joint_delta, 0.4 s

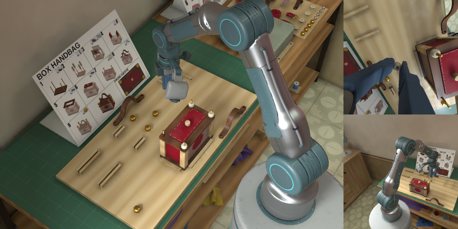R joints 6 31 102 1 48 -69, 563 -52 145, -4 1 -100, -88 46 4, 17. Torso joints 176. Camera -260 774 1404, 45 -46 -76, -71 -70 0

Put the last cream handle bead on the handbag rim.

R448433578516488713483
